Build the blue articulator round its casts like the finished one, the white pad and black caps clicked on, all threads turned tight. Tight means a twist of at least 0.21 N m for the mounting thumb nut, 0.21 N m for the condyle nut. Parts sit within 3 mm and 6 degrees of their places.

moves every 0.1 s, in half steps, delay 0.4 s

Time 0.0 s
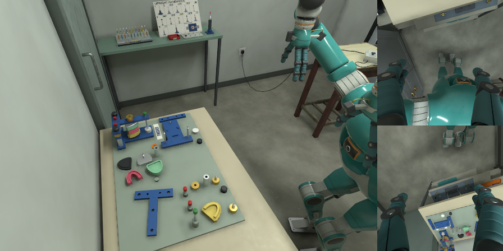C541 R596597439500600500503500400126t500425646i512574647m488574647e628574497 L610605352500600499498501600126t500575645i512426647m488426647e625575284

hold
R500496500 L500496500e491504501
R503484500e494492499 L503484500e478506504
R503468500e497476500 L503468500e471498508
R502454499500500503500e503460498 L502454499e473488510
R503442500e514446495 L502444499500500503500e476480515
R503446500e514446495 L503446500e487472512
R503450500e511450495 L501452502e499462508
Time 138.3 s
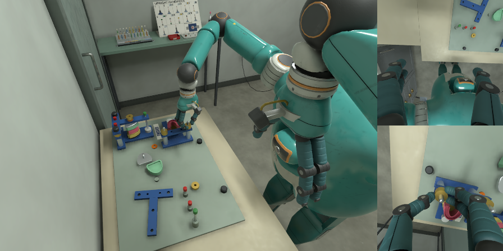C541 R499651424500600499414499449018t500482645i512517646m488518646e533570487 L540575313500600500472500596126t500575645i512426647m488426647e570553255

R500502500500612500500
R500502500498612501500
R500502500500612500500
R500502500499614498500
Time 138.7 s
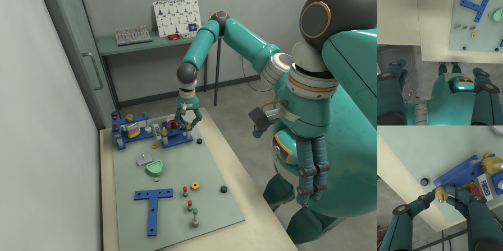C541 R498651424501600500404501529018t500482645i512517646m488518646e533569486 L540575313500600500472500596126t500575645i512426647m488426647e570553255

R498502501499614498500
R498502501500604500500e499492496
R500502500500566500500
R500502500500526500500
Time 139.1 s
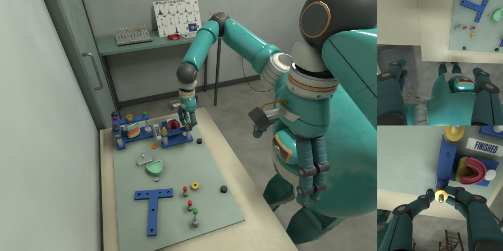C541 R498651423500600499457501590018t500482645i512517646m488518646e533570486 L540575313500600500472500596126t500575645i512426647m488426647e570553255

hold
hold
R502502499500496500500t500509497i500494498m500493498
R500502500500494500500t500503499i500498499m500497499
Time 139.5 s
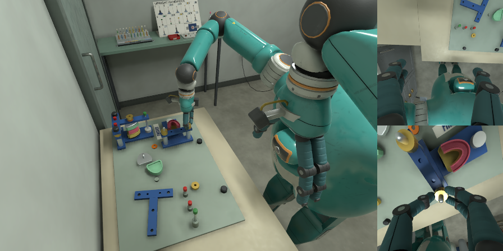C541 R498651424500600499516501599018t500482645i512517646m488518646e532569486 L540575313500600500472500596126t500575645i512426647m488426647e570553255

R500502500500484500500t500499500i500501500m500501500
R502502499500470500500t500498500i500502500m500502500
R502500499500434500500t500497500i500503500m500503500
R502500499500400500500
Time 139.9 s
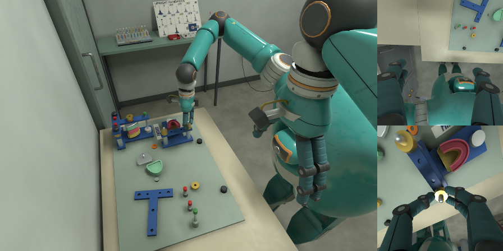C541 R498651423500600499515500599018t500482645i512517646m488518646e532569486 L540575313500600500472500596126t500575645i512426647m488426647e570553255

R503500500500384500500
R503500500500382500500
R501500502499382498500
R501500502499382498500
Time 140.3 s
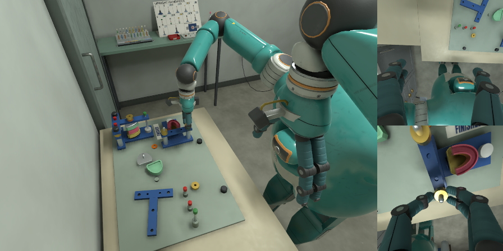C541 R498651423500600500480500598024t500479645i512520646m488521646e532569486 L540575313500600500472500596126t500575645i512426647m488426647e570553255

R501500502500382500500e503496500
R501500502500384500500i500501500
R501500502500382500500
R500500503500382500500
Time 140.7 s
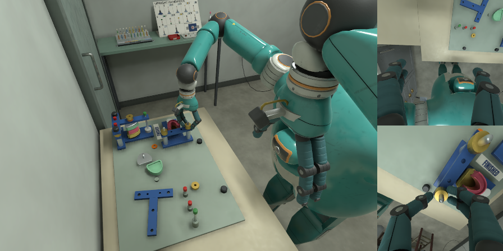C541 R498651424501600499412501548026t500478645i512521646m488521646e533570486 L540575313500600500472500596126t500575645i512426647m488426647e570553255

R500500503500382500500
R500500503500382500500
R498500501500382500500t500499500e500494497
R498500501500382500500
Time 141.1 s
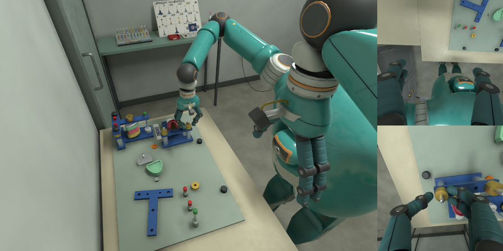C541 R499651424501600499406500465026t500478645i512521646m488522646e533570487 L540575313500600500472500596126t500575645i512426647m488426647e570553255

R497500500500380500500
R498500501500380500500
R498500501500382500500i500501500
R497500500500384500500m500501500
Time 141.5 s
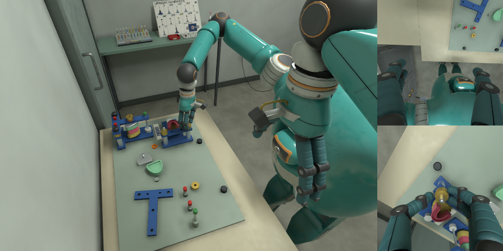C541 R498651424501600499466499406027t500478645i512522646m488522646e534570487 L540575313500600500472500596126t500575645i512426647m488426647e570553255

R497500500500382500500
R497500500500382500500e498496497
R499500498500380500500
R498500497500380500500t500499500
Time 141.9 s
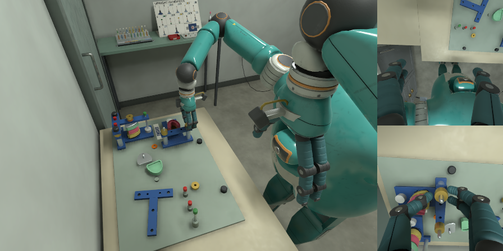C541 R498651425501600499550499413027t500477645i512522646m488522646e533571487 L540575313500600500472500596126t500575645i512426647m488426647e570553255

R499502498500382500500
R499500498500384500500
R502500499500382500500
R502500499500388500500e500498500
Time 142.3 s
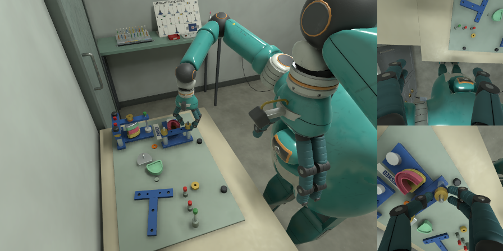C541 R498651424501600499599499483028t500477645i512522646m488523646e533570487 L540575313500600500472500596126t500575645i512426647m488426647e570553255

R500500497498430501500
R499500498498474501500
hold
hold
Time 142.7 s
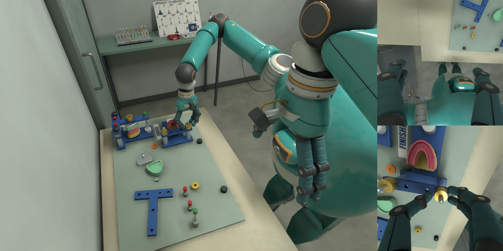C541 R498651424501600499577500564029t500476645i512522646m488523647e532571486 L540575313500600500472500596126t500575645i512426647m488426647e570553255

Rt500503500i500497500m500496500
Rt500504500i500496500m500495500
Rt500504500i500496500
Rt500504500i500496500m500495500
Rt500502500i500496500m500501500
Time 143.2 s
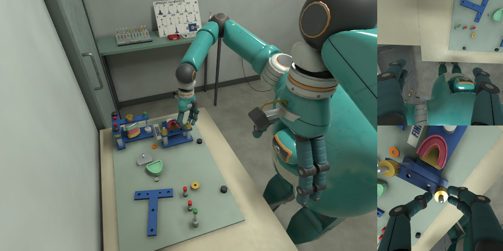C541 R497651424501600499562501578029t500476645i512522646m488523647e533571486 L540575313500600500472500596126t500575645i512426647m488426647e570553255

Rt500499500i500501500m500499500
Rt500504498i500497499m500495498
Rt500509497i500494498m500491497
R500500500500508500500
R500500500500546500500i500494498
R500500500500586500500i500494498m500492498
R501500502500608500500t500508497
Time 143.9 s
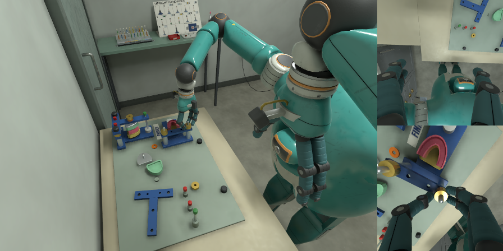C541 R497651424501600499562501578022t500480645i512519647m488520647e533571487 L540575313500600500472500596126t500575645i512426647m488426647e570553255

R501500502500612500500e500496497
R501500502502612499500
R501500502500612500500
R501500502500612500500
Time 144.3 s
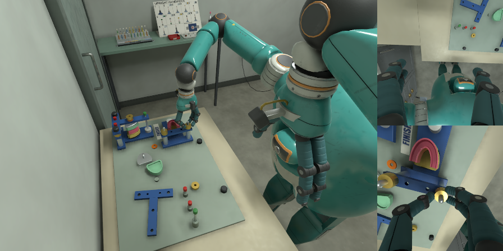C541 R497651424500600499584500554019t500481645i512517646m488519646e533571487 L540575313500600500472500596126t500575645i512426647m488426647e570553255

R501500502500612500500
R501500502500612500500e502494499
R501500502500612500500
R503500500500612500500
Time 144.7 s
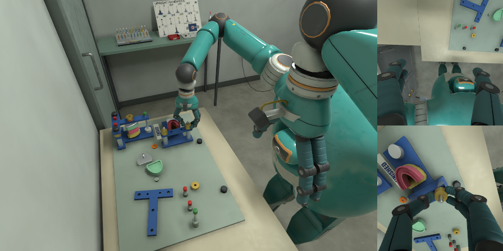C541 R498651424500600499597500475019t500481645i512517646m488518647e533571487 L540575313500600500472500596126t500575645i512426647m488426647e570553255

R503500500500612500500t500508497i500494498m500491497
R503500500500612500500
R502500499500612500500
R502500499500612500500t500509497i500493498m500490497e499492496
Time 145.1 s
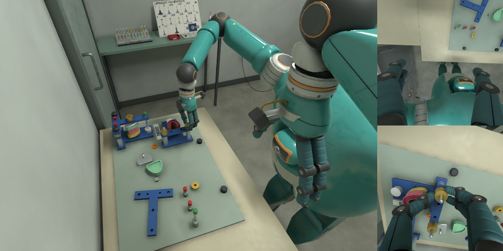C541 R498651424500600499548499412019t500482645i512517646m488519647e533570487 L540575313500600500472500596126t500575645i512426647m488426647e570553255

R502500499500612500500t500510496i500492497m500489496
R502500499500614500500t500511496
R500500500500614500500
R500500500500612500500
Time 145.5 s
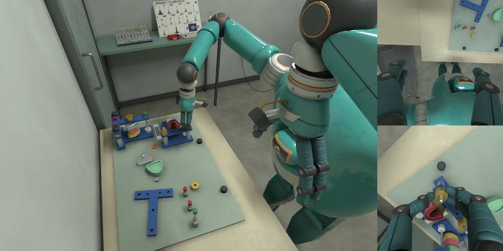C541 R498651424500600500468500405019t500482645i512517646m488519647e533571487 L540575313500600500472500596126t500575645i512426647m488426647e570553255

R500500500500612500500
R500500500500612500500
R500500500500612500500
R500500500500614500500e499496498
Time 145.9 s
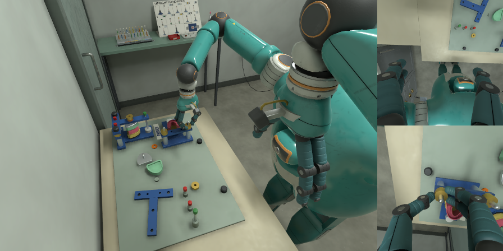C541 R499651424501600500409500459018t500482645i512517646m488519647e533570486 L540575313500600500472500596126t500575645i512426647m488426647e570553255

R500500500500612500500
R500500500500612500500
R500502500500612500500
R500502500500612500500e499494496
